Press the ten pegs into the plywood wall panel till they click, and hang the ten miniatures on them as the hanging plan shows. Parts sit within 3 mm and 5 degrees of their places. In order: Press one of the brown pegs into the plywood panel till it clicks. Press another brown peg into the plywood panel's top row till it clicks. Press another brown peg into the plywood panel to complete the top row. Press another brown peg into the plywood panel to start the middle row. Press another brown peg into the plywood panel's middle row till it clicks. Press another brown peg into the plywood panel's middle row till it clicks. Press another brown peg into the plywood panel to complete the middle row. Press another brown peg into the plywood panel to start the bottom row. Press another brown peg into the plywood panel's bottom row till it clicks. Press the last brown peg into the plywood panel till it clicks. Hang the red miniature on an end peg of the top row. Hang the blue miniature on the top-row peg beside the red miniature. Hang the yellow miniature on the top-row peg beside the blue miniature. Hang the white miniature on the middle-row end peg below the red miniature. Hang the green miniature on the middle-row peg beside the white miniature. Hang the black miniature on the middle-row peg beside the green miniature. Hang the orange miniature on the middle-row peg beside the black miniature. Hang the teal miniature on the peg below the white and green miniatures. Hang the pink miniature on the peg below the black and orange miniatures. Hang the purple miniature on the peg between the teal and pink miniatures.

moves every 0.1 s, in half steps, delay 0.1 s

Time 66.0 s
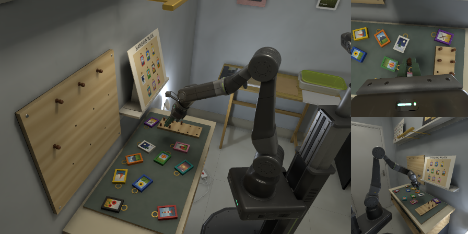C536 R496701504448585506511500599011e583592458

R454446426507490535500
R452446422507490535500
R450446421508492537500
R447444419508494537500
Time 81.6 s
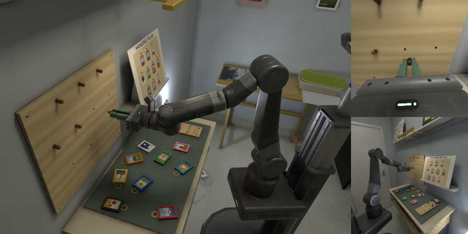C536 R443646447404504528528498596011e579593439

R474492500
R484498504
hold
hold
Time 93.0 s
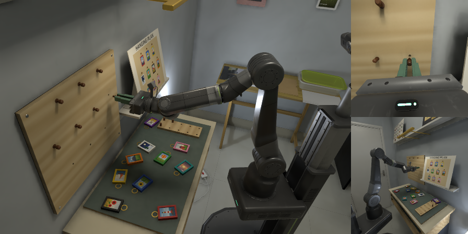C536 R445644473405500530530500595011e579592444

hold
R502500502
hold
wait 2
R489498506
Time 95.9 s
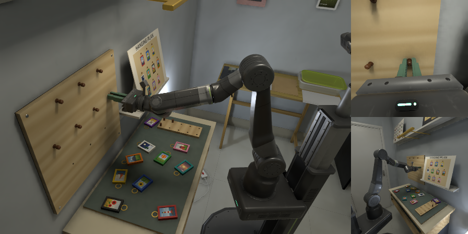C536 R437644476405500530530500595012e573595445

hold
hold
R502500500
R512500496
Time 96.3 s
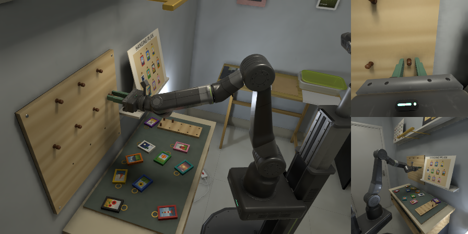C536 R438643476405500531531500595029e573595445

R529500492
R551502490501498496500
R568508496500494490500
R581522514499492482500
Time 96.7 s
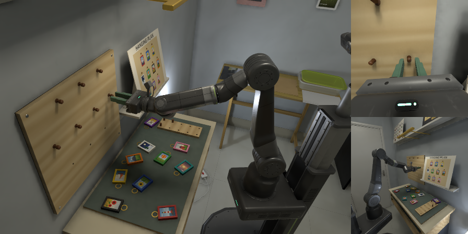C536 R443644474405501530530499595029e578593445

R584542536500492476500
R581554555499492470500
R576562563497494468500
R571564570495496466500
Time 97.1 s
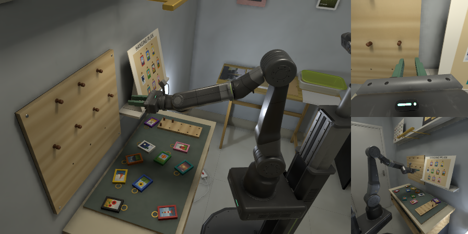C536 R460652481404517524524495597029e591589446

R566568575494500462500
R560566578494500462500
R556566577492500463500
R554566575492502463500
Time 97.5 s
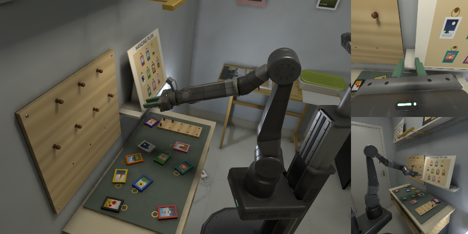C536 R474666496412542521520493598029e595589449

R549566573492502463500
R545562570490504463500
R545560568490504461500
R542558566490504461500
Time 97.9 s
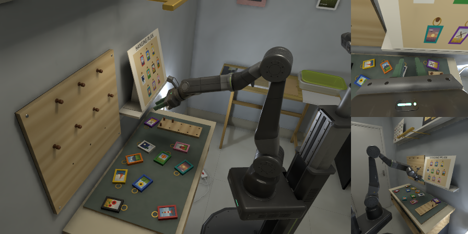C536 R484680511427565518519494598029e590590454

R540558565490506463500
R538560565490506463500
R538560563488506463500
R538560563488506463500
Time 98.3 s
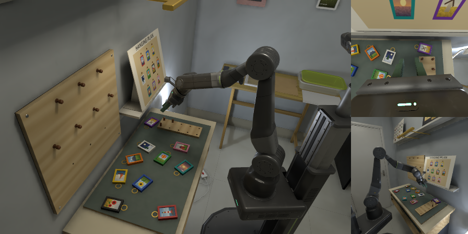C536 R493693526448584515521496598029e581594463

R536562563489506465500
R536564565489508465500
R536568565488508463500
R534568562491508465500
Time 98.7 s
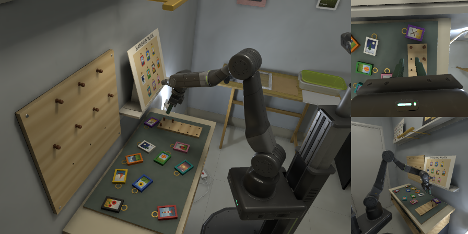C536 R501706540473596508525499597029e569601476

R528566554492506471500
R522558539492504477500
R516548524495504482500
R508536511498502488500
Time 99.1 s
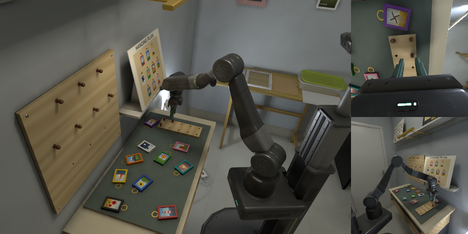C536 R507720552495600501529500596029e558613489

R504522501
R502510498500500500500
R502502498
hold
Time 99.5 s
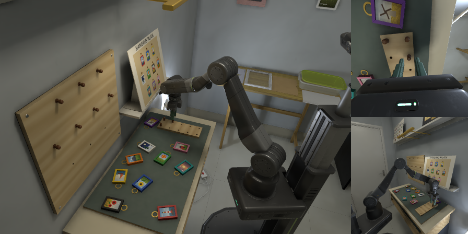C536 R507726553500600500530500595029e555616492

hold
hold
hold
R502498498
R501498496
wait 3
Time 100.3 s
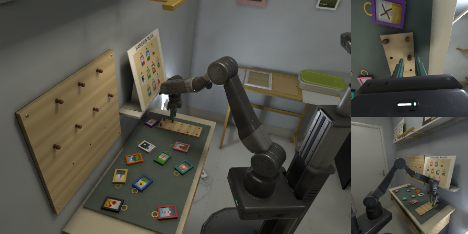C536 R507726553500600500530500595029e555616492

R502520500
R500538498
R500534498
R502514498
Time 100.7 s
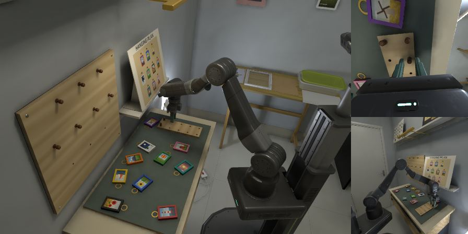C536 R507732553500600500530500595029e553618493

R504504497
hold
hold
R502498500500500500471
hold
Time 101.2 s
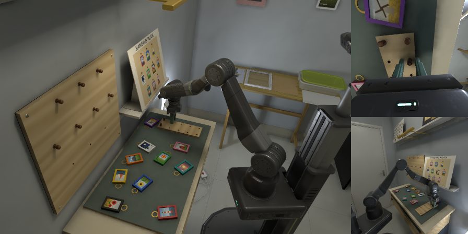C536 R507733553500600500530500595029e553619493

hold
hold
hold
hold
hold
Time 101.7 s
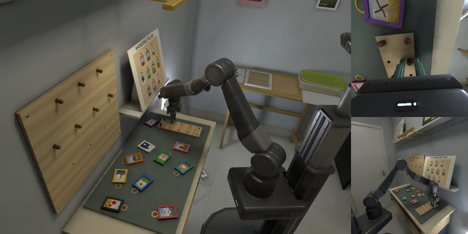C536 R507733553500600500530500595014e553619494

hold
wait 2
R502480498
R499462494500498502500
R490450473501496510500
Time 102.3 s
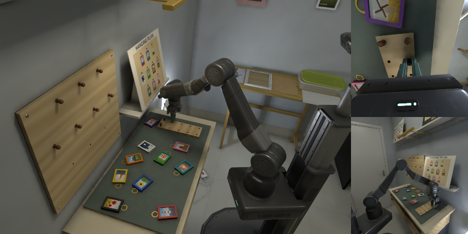C536 R507732553500600500530500595011e553619493

R478450451505494519500
R469450428506490525500
R462452411504488528500
R459456403504488530500
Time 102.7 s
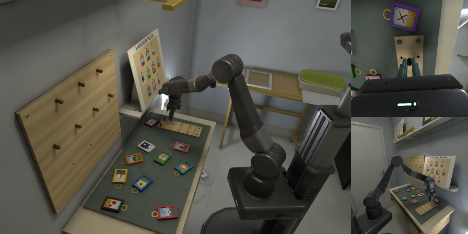C536 R503722544488599503526501597011e559610484

R457460401505488532500
R455462402505488534500
R455462402505488536500
R455464402505490536500
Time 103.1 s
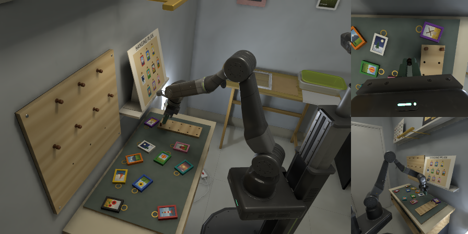C536 R493713523466594505517501599011e567601470

R455466400507490533500
R455466400507490533500
R455466400507492533500
R455468400505492534500
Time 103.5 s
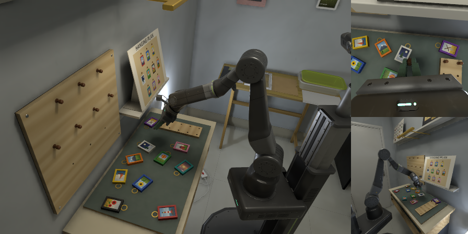C536 R483706502443582506509499600011e574595459

R453470400505494534500
R453468400507496531500
R453468400507496531500
R451470400506496529500
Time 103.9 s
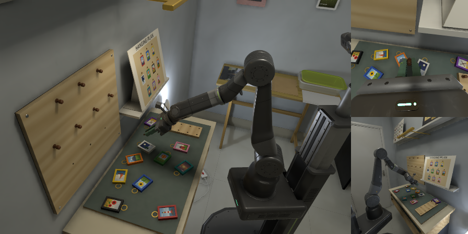C536 R473700481425566507506496600011e577593451

R451470400506498529500
R450468398506500527500
R451466400506502527500
R449468403504502526500
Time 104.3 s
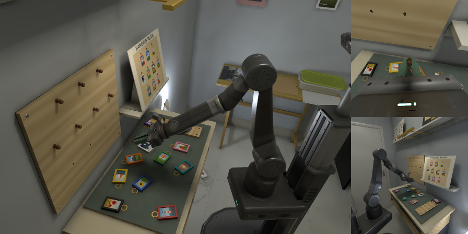C536 R462694460413548509506492600011e574594444

R449470403504502526500
R449470405504504526500
R451472406504508526500
R449472406502508524500
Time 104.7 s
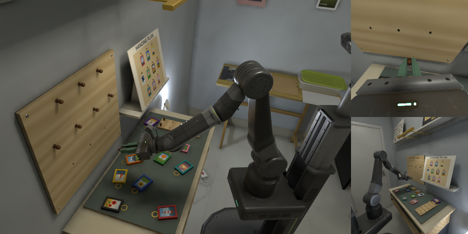C536 R451688440406531513510490599011e567597435

R448474409500510524500
R446474411498512525500
R444474413497512523500
R446476423497510521500
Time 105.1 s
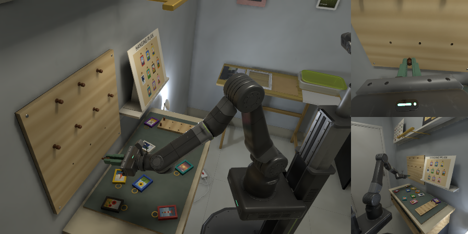C536 R440682420403514521520493598011e558604423

R450480439497510519500
R456486462496508515500
R463490481496506511500
R473494496
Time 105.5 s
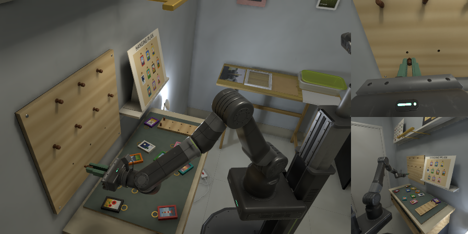C536 R428679406404502528528498596011e549612414

R484496502500502502500
hold
R501498504500500500500
hold
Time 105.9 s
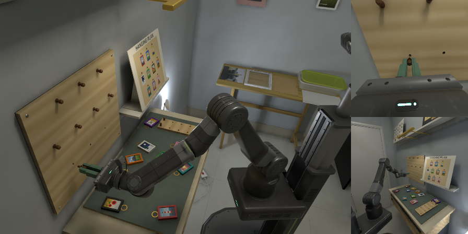C536 R424678406405500530530500595011e546615413

hold
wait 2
R503498504
hold
R503498504
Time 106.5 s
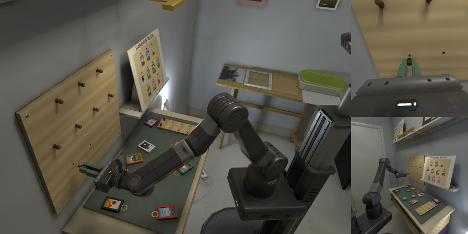C536 R424678406405500530530500595011e546615413

hold
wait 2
R487498506
R473498510
R475498512
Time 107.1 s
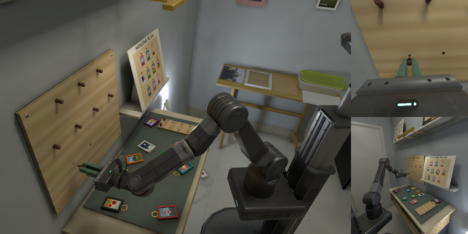C536 R423678407405500530530500595011e546615413

R483498509
R485498506
R483500507
R479500509
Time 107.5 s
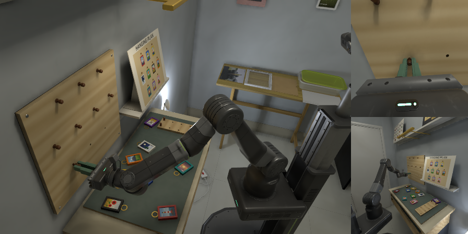C536 R418678408405500530530500595011e543617414

R477500510
R475502510
R479502509
R479502509
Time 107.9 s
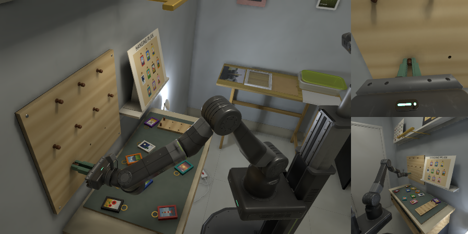C536 R416678409405500530530500595011e541619414

R481502509500498500509
R491500505
R500498502
R504498501
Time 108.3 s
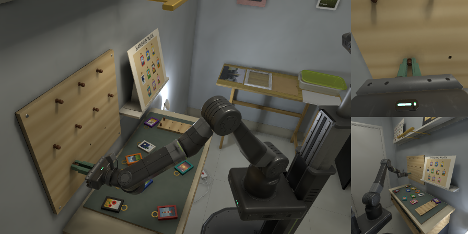C536 R416678409404499530530500596011e541619414

R507498503
R507498503
hold
hold
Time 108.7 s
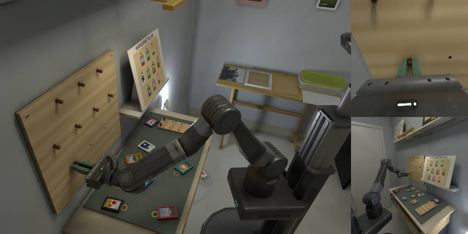C536 R416678409404499529529500596012e542618415

R506498501498502500517
hold
R506498501500500500500
hold
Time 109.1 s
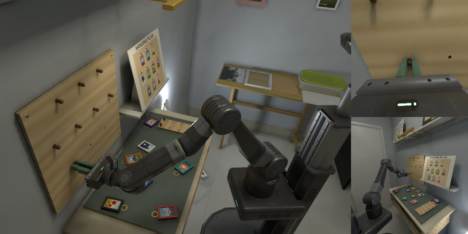C536 R416678409405500530530500595012e542618414

hold
hold
R510498499
R527498494
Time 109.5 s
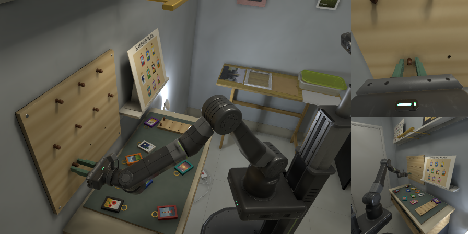C536 R417678409405500530530500595029e542618414

R551498492502496498500
R570500494503488491500
R582506510504484483500
R590512535505482479500
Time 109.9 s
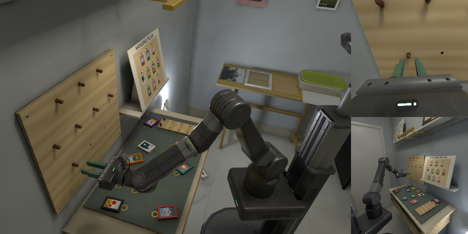C536 R428678407403503524524497597029e549613415

R588516560505484477500
R580520577503486477500
R570522587501488478500
R562524592501490478500
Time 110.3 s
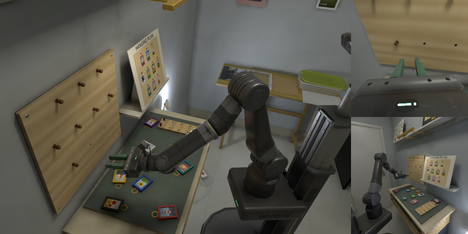C536 R446682420403519513512492599029e562601425

R557524595498494476500
R553526599496496476500
R549526600496496476500
R548526602496498476500
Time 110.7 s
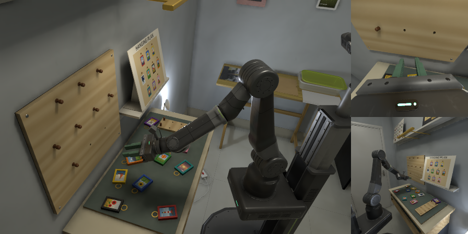C536 R458688441407535508505492600029e572595436

R546526602494502477500
R544528605494504477500
R540530607494504475500
R538530607494506475500
